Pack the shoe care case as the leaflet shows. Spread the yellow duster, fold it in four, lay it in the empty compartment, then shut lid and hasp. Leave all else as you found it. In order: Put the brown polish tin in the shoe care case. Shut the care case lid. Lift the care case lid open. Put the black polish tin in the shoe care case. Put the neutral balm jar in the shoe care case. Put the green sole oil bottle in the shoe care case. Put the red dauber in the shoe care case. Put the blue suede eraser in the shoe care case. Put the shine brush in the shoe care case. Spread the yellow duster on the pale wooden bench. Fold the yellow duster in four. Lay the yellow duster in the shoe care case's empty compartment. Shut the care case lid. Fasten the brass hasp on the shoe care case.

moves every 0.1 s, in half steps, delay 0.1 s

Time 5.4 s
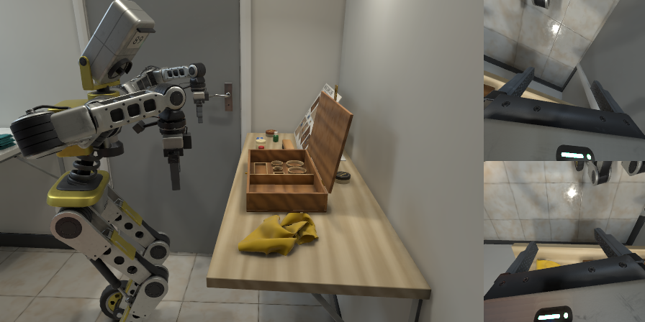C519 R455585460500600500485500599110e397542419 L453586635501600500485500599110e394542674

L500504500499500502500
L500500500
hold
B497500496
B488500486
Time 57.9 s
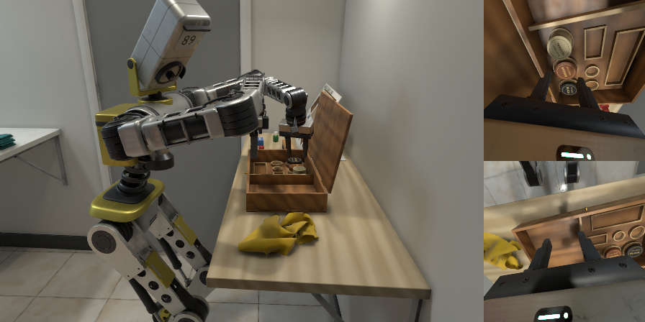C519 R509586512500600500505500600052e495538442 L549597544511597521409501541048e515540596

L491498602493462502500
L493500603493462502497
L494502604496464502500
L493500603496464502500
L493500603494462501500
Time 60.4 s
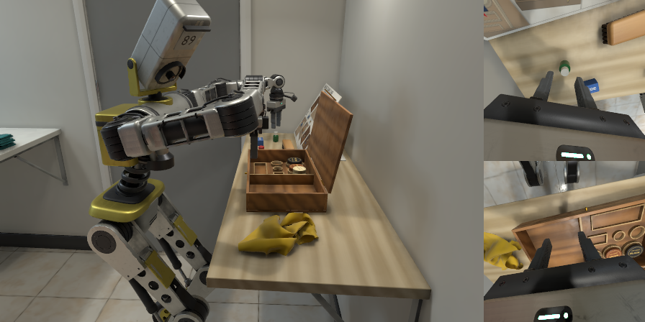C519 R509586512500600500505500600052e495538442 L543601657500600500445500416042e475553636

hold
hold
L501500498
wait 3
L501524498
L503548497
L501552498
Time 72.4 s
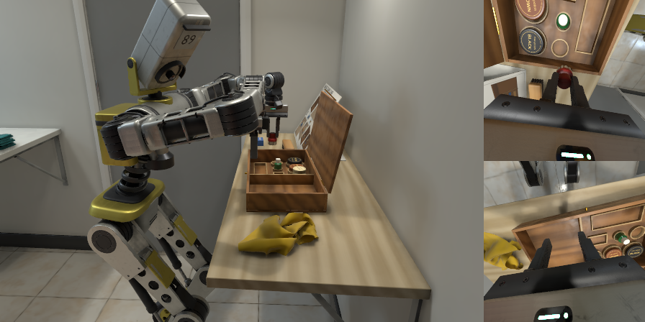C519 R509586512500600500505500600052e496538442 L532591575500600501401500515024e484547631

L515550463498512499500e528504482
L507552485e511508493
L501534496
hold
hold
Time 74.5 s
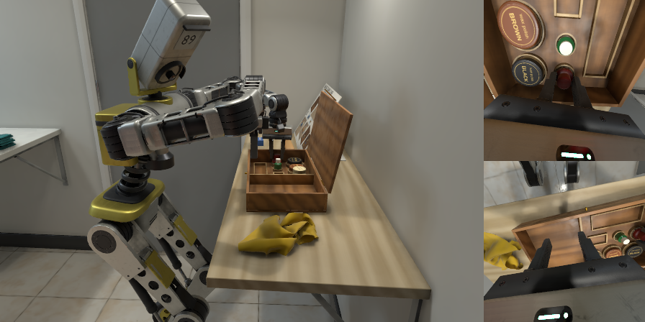C519 R509586512500600500505500600052e495538442 L534610568500600500403500523031e492549626

L498444522500500500504
L493446549496496502500
L489462574492494504505
L487482591490492502500
L486494595492492501504
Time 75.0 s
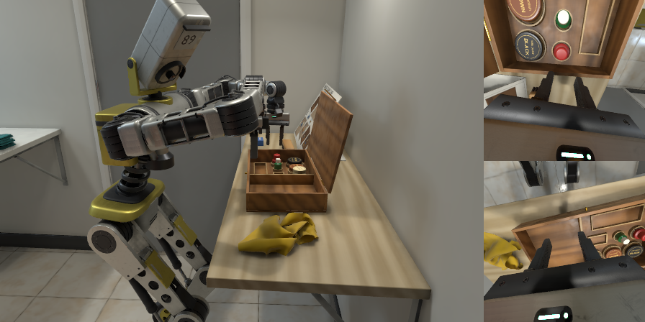C519 R509586512500600500505500600052e495538442 L533598581499600496402500520040e483550632

L486500595492494501500
L486500595490494502500
L486500595490492502500
L485500597493492502500
L486500595493492502500e456520506
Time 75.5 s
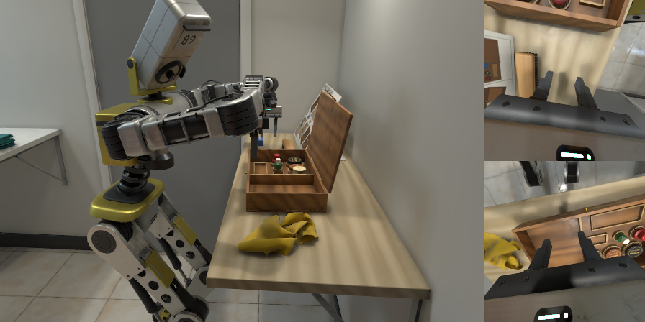C519 R509586512500600500505500600052e495538442 L529598607498599486401500512044e465556639

L486500595492494501503e466520503
L486500595492494501500e475516502
L486502595492492501500
L488508594492492501500
L488516586492492501500
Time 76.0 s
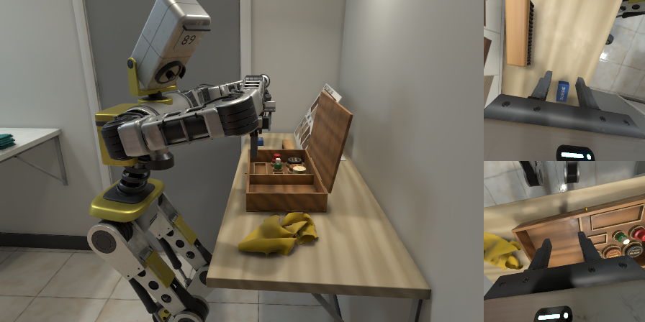C519 R509586512500600500505500600052e495538442 L525598634499597477400500506047e456560640

L492532563
L495542537500498500500
L499528517
hold
hold
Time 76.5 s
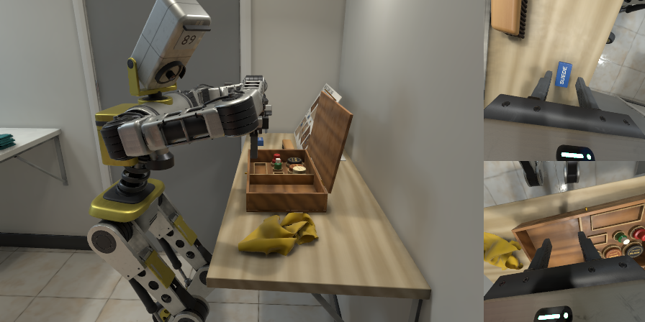C519 R509586512500600500505500600052e495538442 L523605646499596474400500503047e455560641

hold
hold
L500506497500498500500
L499514494500496500500
L500526497
L501534498
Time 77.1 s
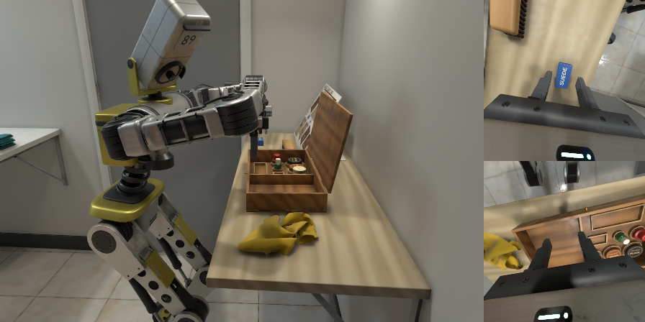C519 R509586512500600500505500600052e495538442 L523607646500597474400500501047e454560641

L500532500
L500524500
L500516500
L500508500500500500472
hold
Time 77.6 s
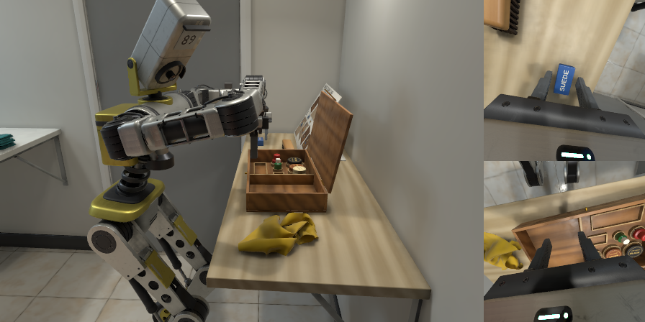C519 R509586512500600500505500600052e496538442 L523614645500597474400500501047e454560641

hold
hold
R497500497 L500496500
R480496486 L500466500
R462492474 L500434497
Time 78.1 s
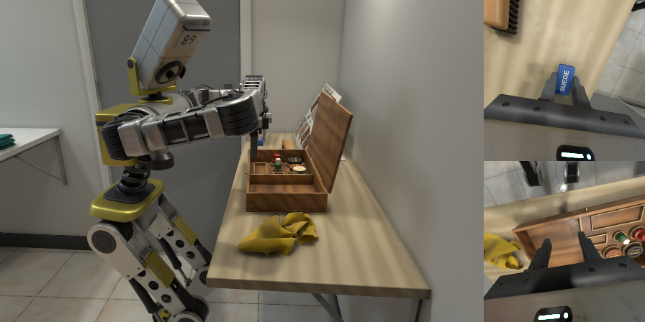C519 R509586512500600500505500600052e495538441 L523614645500597474400500501028e454560641

R448488465 L500422484
R442490463 L503426468500506500500e511500499
R455502470 L503442456500532500500e520498498
R470514480 L502462444500560500500e528492497
R486514491 L503482430499572502500
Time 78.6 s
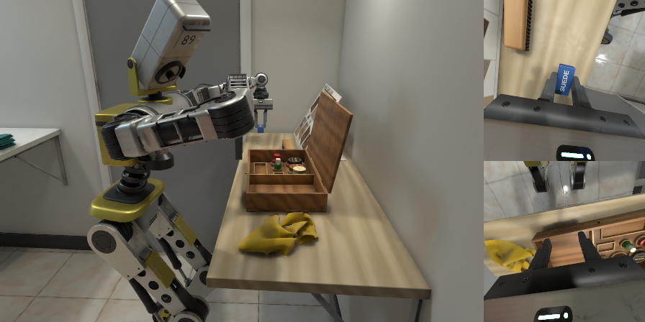C519 R496585504501600500505500600052e492537432 L523596639498597475401500511028e456560640

L504492420499572502500
R500500500 L502498416500572500500
L503500414500572500500
L506500414500572500500
L506500414497570500500
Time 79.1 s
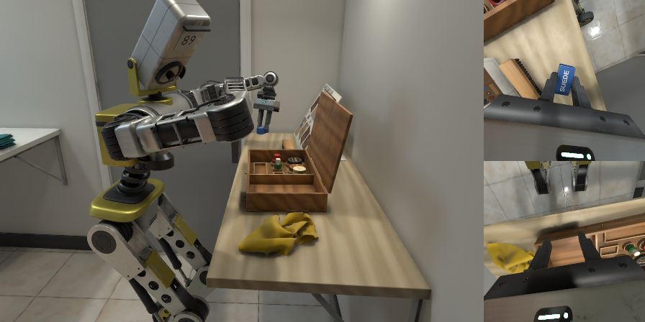C519 R494586503500600500505500600052e492538431 L524593618481597483431499572028e465556639

L505500416497570500500
L505498416500572500500
L508498415500572500500e559472473
L509500417500570500500
L509500417498570499500
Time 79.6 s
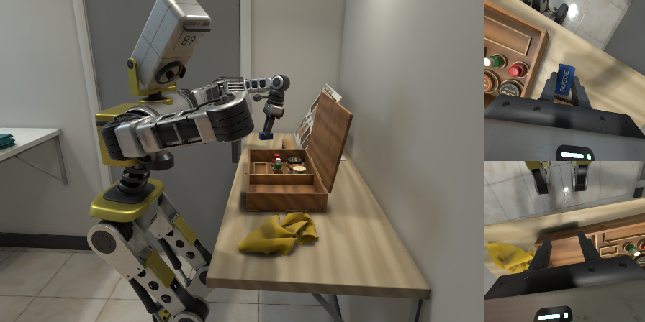C519 R494586503500600500505500600052e492538431 L526594594474597499493500600028e480550634

L508500415499572502500
L509500417499572502500
L510500415498570499500
L510500415498570499500e557478443
L510498415500572500500e556476435
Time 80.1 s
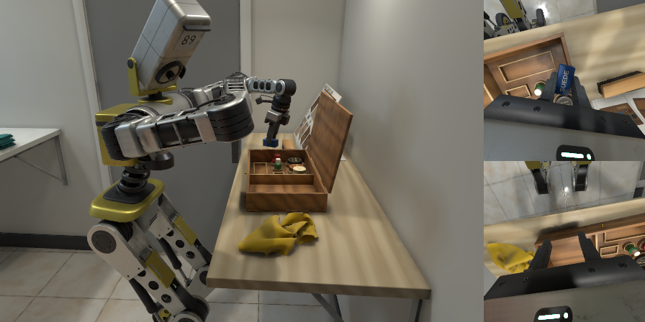C519 R494586503500600500505500600052e492538431 L528594571479597515558500581028e498545621

L513498415500572500500e553484432
L513502415500570500500e548488433
L511506421498570499500e540490432
L510510428498570499500e532496443
L508520440500556500500e526504449
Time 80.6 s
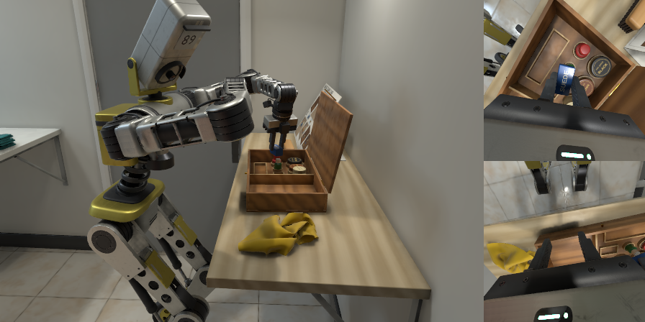C519 R494586503500600500505500600052e492538431 L531594550492596525595500532028e512540602

L507532451500538500500e522512458
L504544470500520500500e514516473
L503548484
L501530493
hold
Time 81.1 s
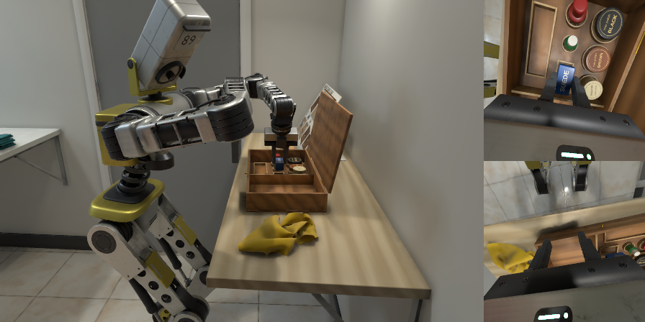C519 R494586503500600500505500600052e492538431 L533603536502596527600500494028e517543592

L499500502
hold
hold
hold
L500518503
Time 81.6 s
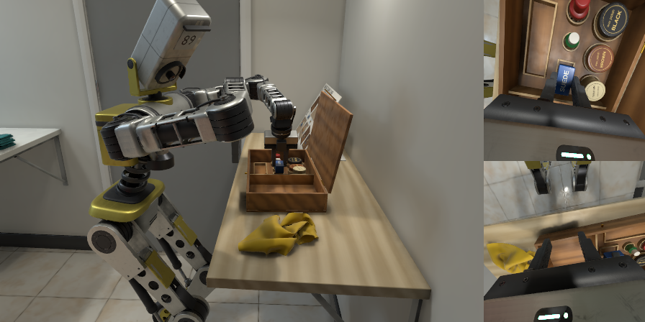C519 R494586503500600500505500600052e492538431 L533605536502596526600500494028e517544592

L502536504
L502536504
L502524501
L500514500
L500508500
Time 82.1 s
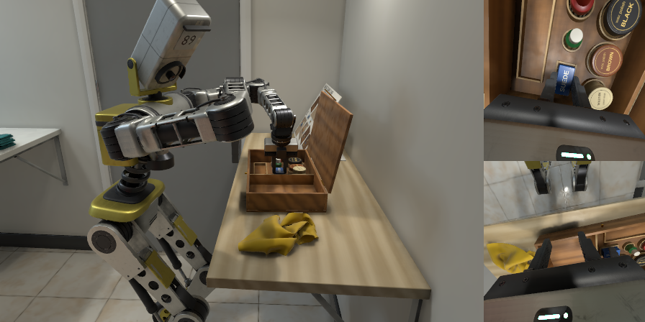C519 R494586503500600500505500600052e492538431 L533612537501596526600500495028e518548592

hold
hold
L500500500500500500510
L500500500500500500506
hold
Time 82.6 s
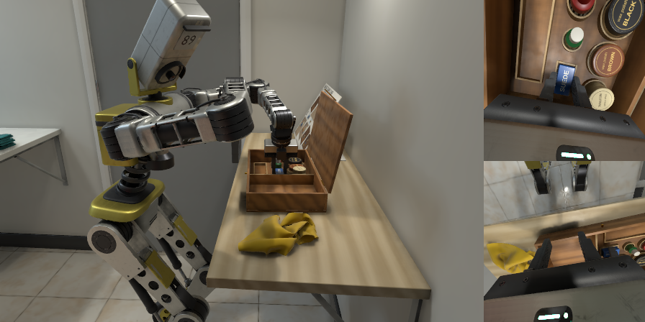C519 R494586503500600500505500600052e492538431 L533613537502596526600500495038e518548592

hold
L500496500
L501468506
L503440515499500502506
L509436539494500501500
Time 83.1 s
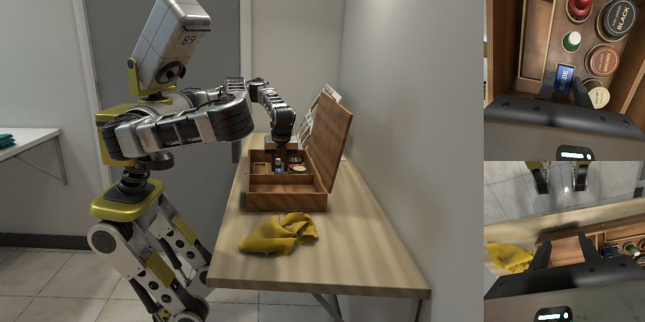C519 R494586503500600500505500600052e492538431 L533608538502597526600500495034e517547593

L516450562493498499506
L521470582492498501500e457492574
L523488592492500501505e450500576
L523498594492500501500
L523500594492500501505
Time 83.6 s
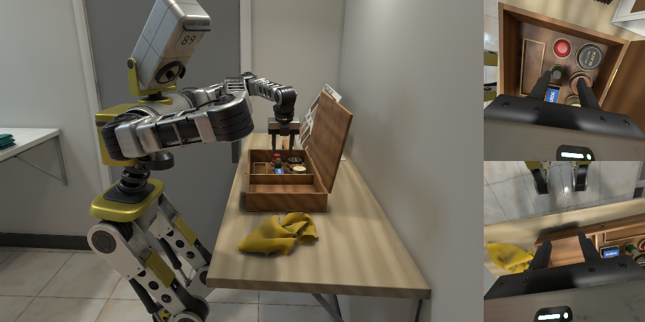C519 R494587503500600500505500600052e492538431 L538599558501598519600500495051e507544610

L522500596492498501500
L522502596492498501500
L523502594493500499500
L523500594493500499500
L523500594492498501500
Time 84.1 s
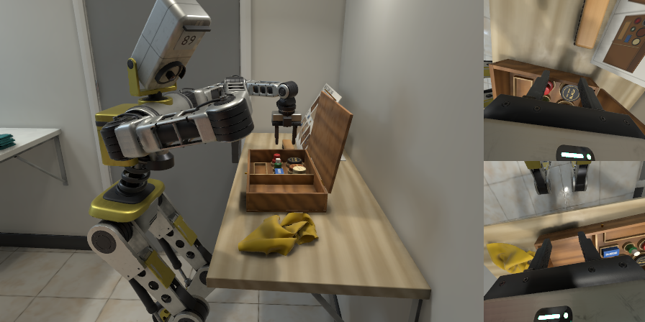C519 R494586503500600500505500600052e492538431 L545599584500599510600500496056e493549626

L525500596490498500500
L523502594490498500500e470500517
L521506590492500501500
L520514573494500498500
L514524556
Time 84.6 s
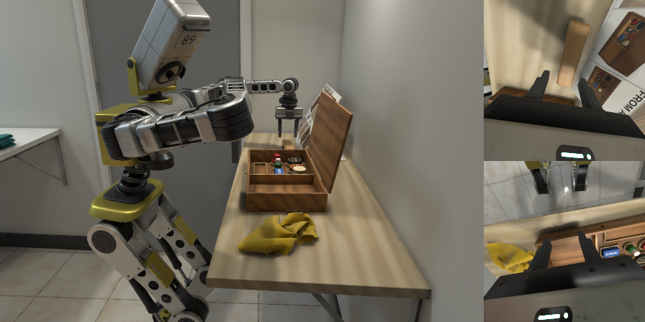C519 R494586503500600500505500600052e492538431 L550599607499600501600501497056e484551632

L507516529500500500500
hold
hold
L500500500
L500502500
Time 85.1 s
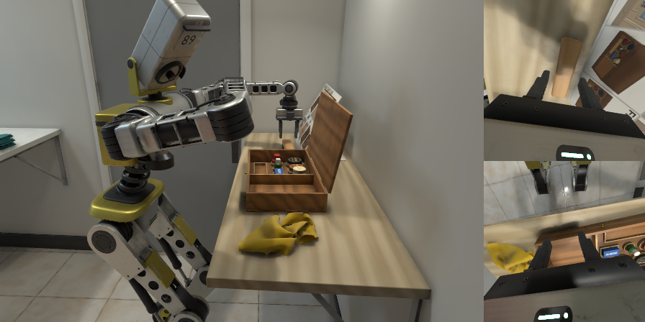C519 R494586503500600500505500600052e492538431 L552602615500600500600500497056e483552632

L500514497
L499526494500498500500
L501536496
L501538498
L500532500
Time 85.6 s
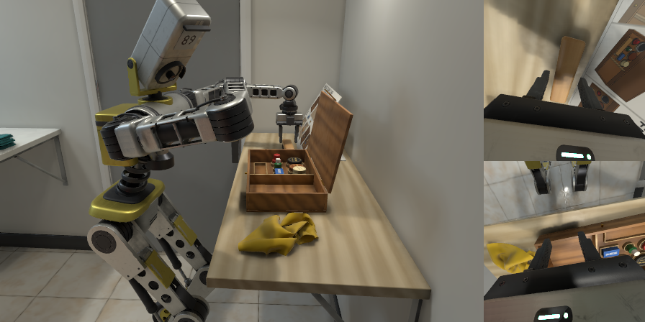C519 R494586503500600500505500600052e492538431 L553609614500600500600500498056e483553632

L500522500
L498514499
L500508500
L500504500
hold
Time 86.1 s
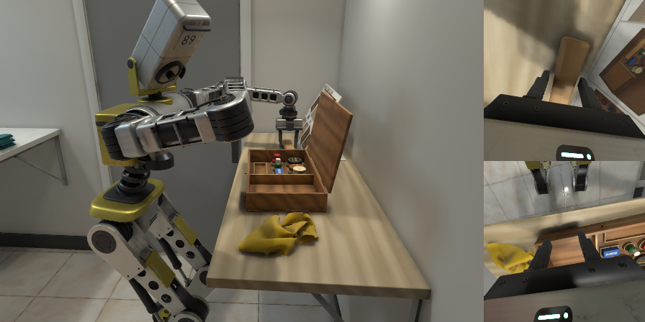C519 R494586503500600500505500600052e492538431 L552613614500600500600500498056e483554632

hold
L500500500500500500473
hold
hold
hold
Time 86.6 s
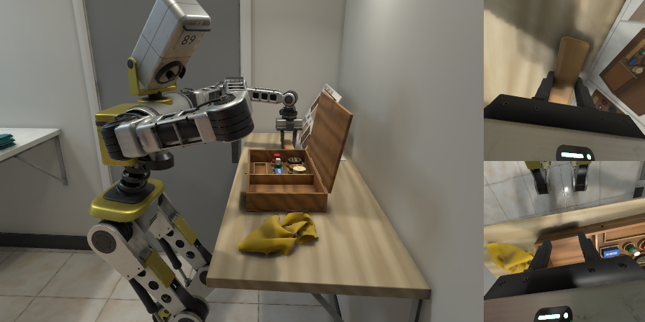C519 R494586503500600500505500600052e492538431 L552613614500600500600500498039e483554632

L500494500
L500464500
L498432496
L490416481
L481420463
L468442442
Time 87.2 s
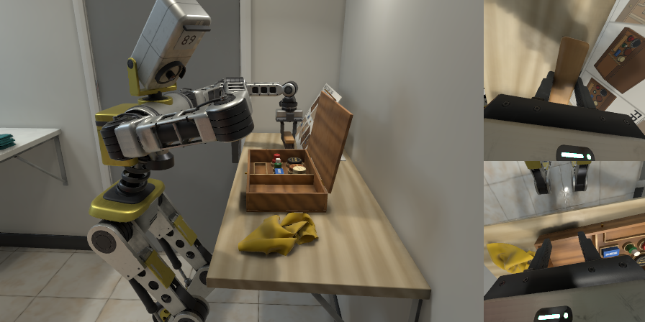C519 R494586503500600500505500600052e492538431 L551601612500600500600500498039e482552633

L456466422499502502500
L450486410
L448496405e503488497
L447502404500502500500e511488493
L447500404
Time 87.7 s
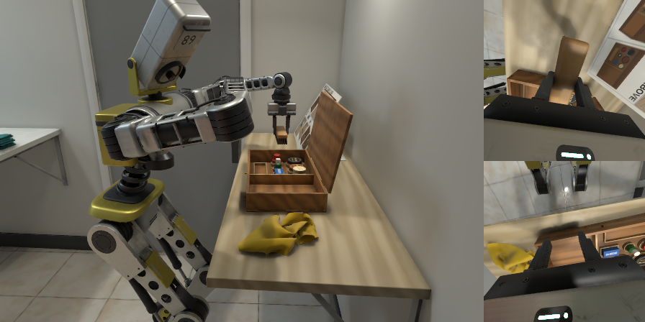C519 R494586503500600500505500600052e492538431 L540592591500600500600500497039e482550633

L448502405499502502500
L448502405
L447504404
L449508408499502502500e545478464
L458520422
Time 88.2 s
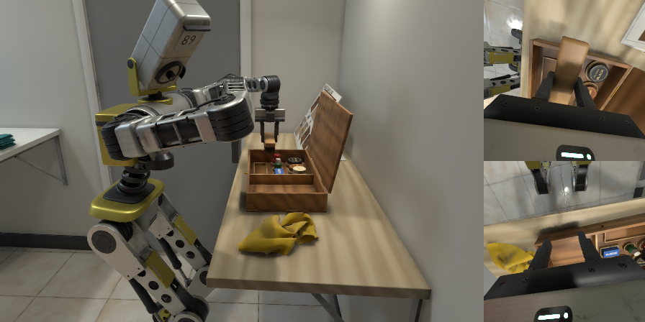C519 R494586503500600500505500600052e492538431 L525593566501600501600499496039e490547628

L467534439
R500500500 L479548462
L490550481
L495532493
hold
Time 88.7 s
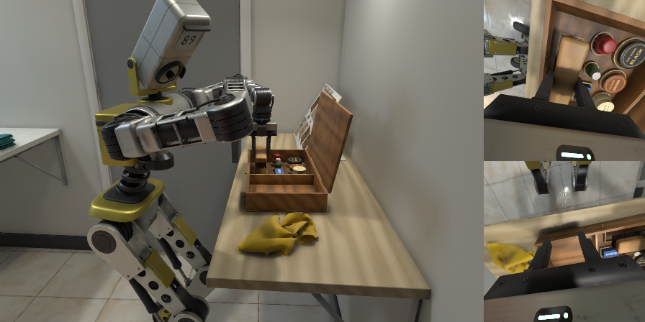C519 R494586503500600500505500600052e492538431 L517602551500600500600500495039e498547621

hold
hold
L502518501
L502536501
L500536500
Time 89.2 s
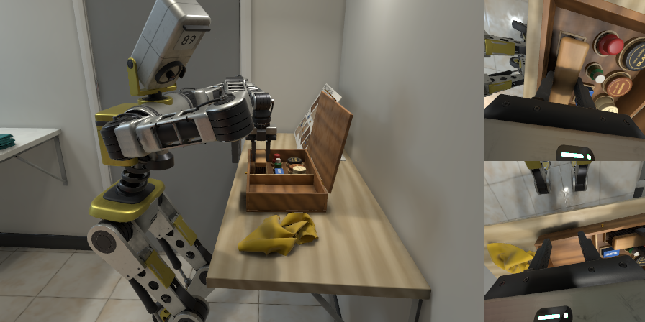C519 R494586503500600500505500600052e492538431 L517605551500600500600500495039e498548621

L500524500
L500514500
L500508500
hold
hold
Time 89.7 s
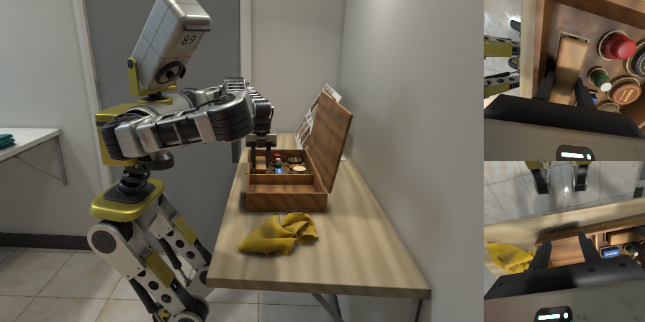C519 R494586503500600500505500600052e492538431 L517612551500600500600500495039e499550621

hold
L500500500500500500510
L500500500500500500506
hold
hold
L498480499
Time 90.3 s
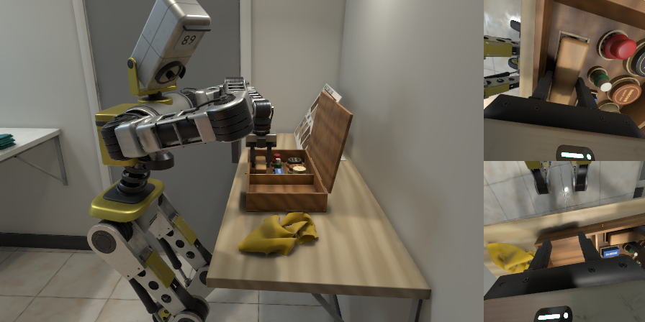C519 R494586503500600500505500600052e492538431 L517612551500600500600500495045e499550621

L497446497
L491420492
L484406484e503456490
L481414479
L481434479
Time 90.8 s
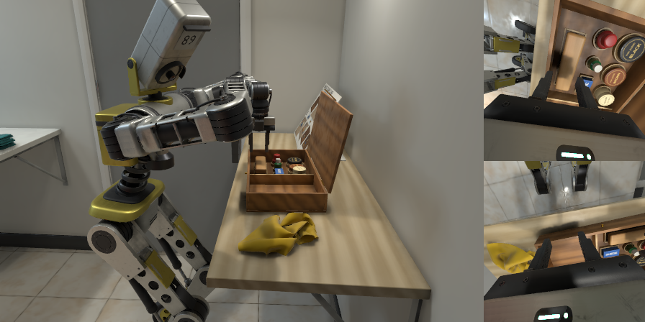C519 R494586503500600500505500600052e492538431 L515593549501600500600499495045e499544620

L487462487
L494486495
hold
hold
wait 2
B500500501
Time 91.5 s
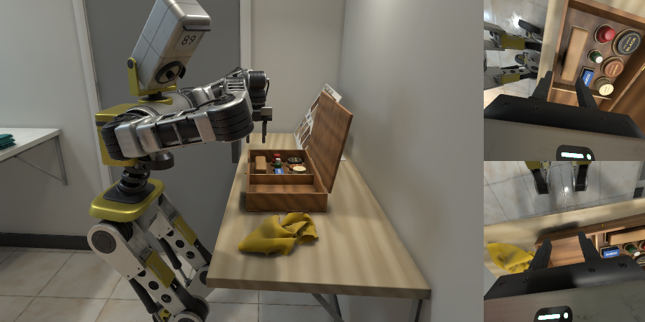C519 R494586503500600500505500600052e492538431 L512586547500600500600500495045e500540617

B500500510
B500500525
L500500503 B500500542
B500500555
R500500503 B500500563
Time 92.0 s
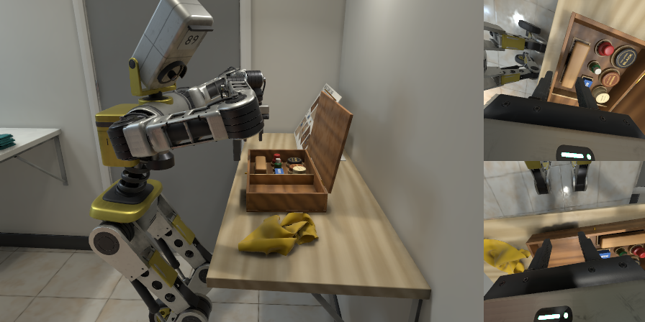C519 R495586508500600500498500600052e498538436 L510586553500600500600500502045e493540622

B500500563
B500500558
B500500548
B500500533
R500500497 B500500515
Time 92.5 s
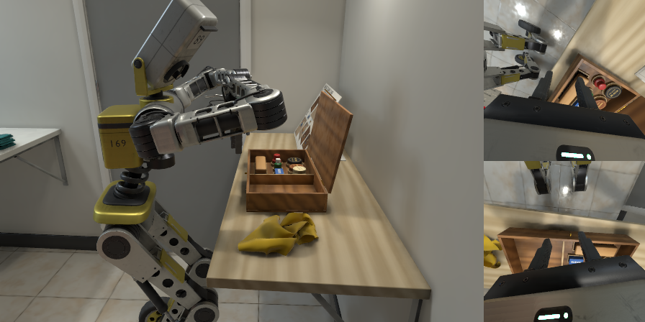C519 R495586525500600500475500597052e514538454 L499586572500600500597500525045e467540635

L501500498 B506500503
B517500499
B524500499
B520500500
B508500497
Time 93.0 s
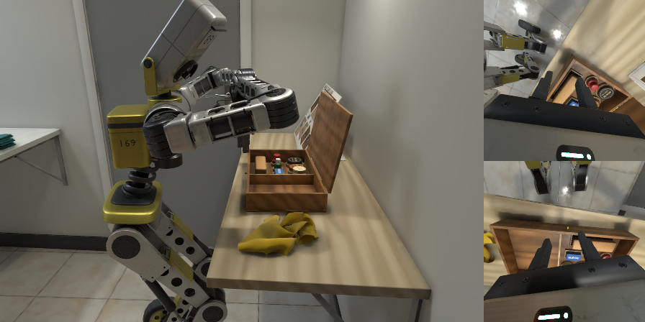C519 R502587526500600500473500596052e521538457 L506587574500600500596500527045e470540637

B500500487
B498500472
L503500497 B499500458
B500500446
R500500497 B500500436
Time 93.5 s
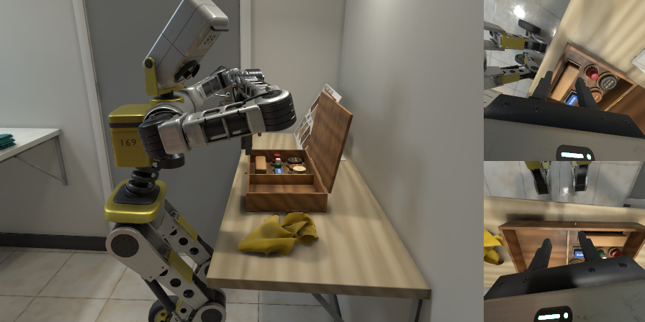C519 R503586519500600500483500599052e518538450 L512586566500600500599500517045e482540633

R500500497500502500500 B500500431
B500500430
B500500433
B500500439
B500500448
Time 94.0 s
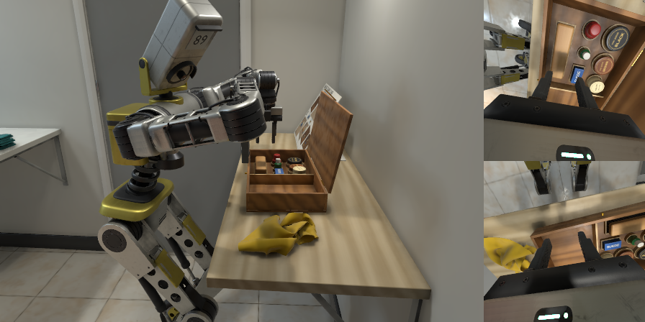C519 R502586501500600500510500600052e499538430 L522586544500600500600500491045e510540617

B500500460
R502500501 B500500475
B500500490
R500500503 L500500503
hold
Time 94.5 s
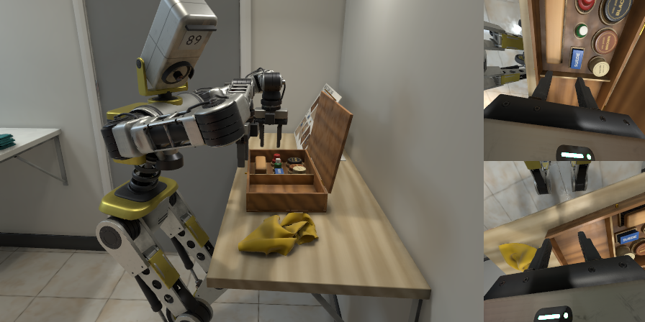C519 R500586493500600500520500598052e487538422 L524586534500600500598500481045e523540606

R500500500500498500500
hold
hold
hold
R499500479500532500500
R499500457500562500500 L500500497
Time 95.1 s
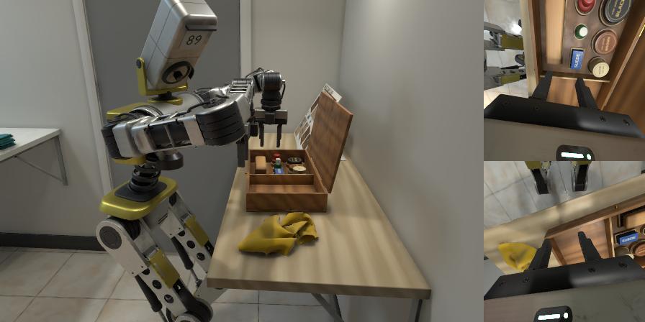C519 R500586494500600500519500598052e487538423 L524586535500600500598500481045e522540606

R498500452500570500500 L499500494
R497500456500570500497 L499500492
R498500465500570500500 L500500490
R500500469500572500500e475486477 L499500489
R499500470499574502500e475482480 L499500486
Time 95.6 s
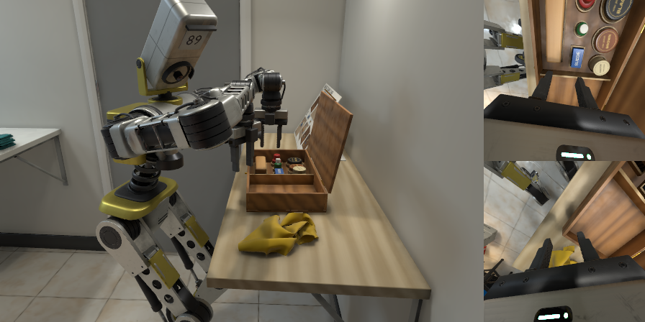C519 R499587482500600500574499567049e480536413 L524586533500600500598500481045e523539604

R499500470499574502496 L498500483
R499500470500574500500 L500500482
R499500470500574500500 L501500477
R498500467500574500500 L499500473500498500500
R498500467500574500496 L499500470
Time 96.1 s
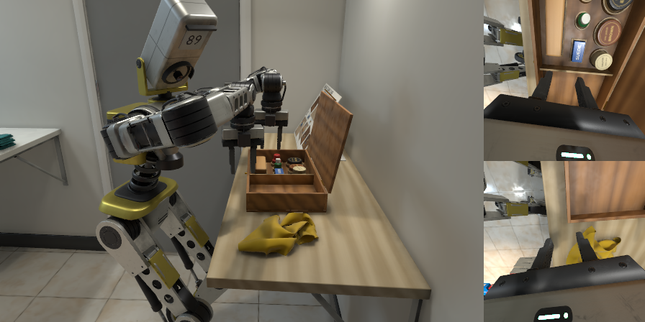C519 R499587474500600500600500503045e473533407 L524586528500600500598500481045e526538600

R498500467500574500500e470488480 L498500465
R498500467500574500500e470488483 L499500460500500500497
R500500469500574500500e470492480 L499500457500498500497
R500500469500574500497e472492484 L499500455
R498500467500576500500 L497500451
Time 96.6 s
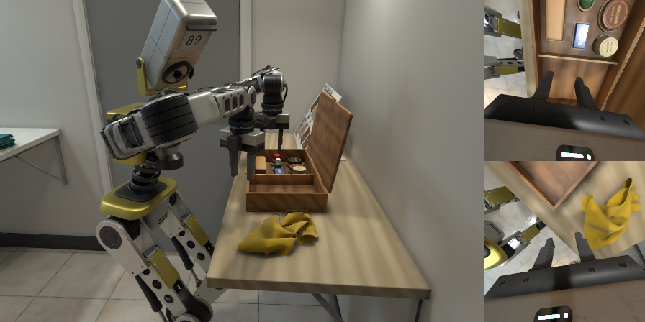C519 R499587465500600500578500437041e465531401 L523586518500600500598500482042e530536589

R499498470500574500500 L498500446
R500500472500574500500 L499500442498498499500
R500500474500574500500 L498500439498498499496e508488440
R499500473500574500500 L497500435500498500500e505486434
R499500473501574498500 L496500432
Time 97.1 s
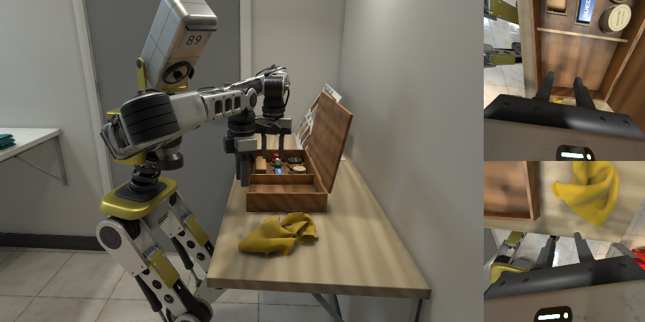C519 R498587457500600501517501401038e457530397 L523586503500600500599500483038e534534574

R500500474501574498500 L496500429500498500500
R499500476500574500500e478494492 L496500427499496502500
R498500475500574500500e477490494 L496502424
R499500473500574500500 L497506422499498502500
R500502474500574500500 L497516422499496502500
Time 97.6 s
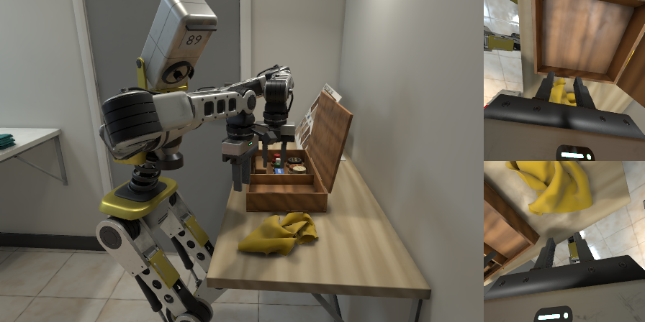C519 R498587450501600501448501414038e450529395 L522586483499600500599501486038e533533554

R501502477500574500500 L497526425500496503500
R499504479501574498500 L497542441
R499506479501574498500 L498558459e492526460
R500508482500574500500e484494497 L501564477e498526477
R500510482500574500500e486492499 L500558490
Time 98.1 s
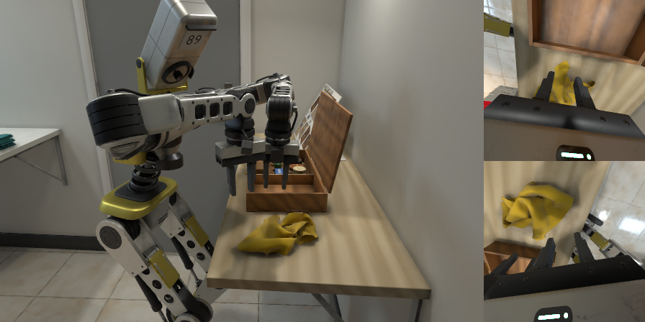C519 R498588443502600501405503469038e445529393 L521596465497600501599503488038e530538536

R498512483500574500500 L501536498
R500516484500566500500
R500532482500540500500
R499550479500514500500 L500500500
R499562486
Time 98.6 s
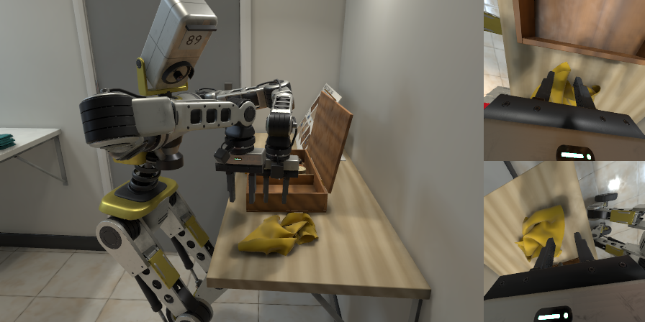C519 R498591439503600499403503526038e442530392 L521604464497600501599503488038e531542535

R499560494
R500538497
hold
hold
hold
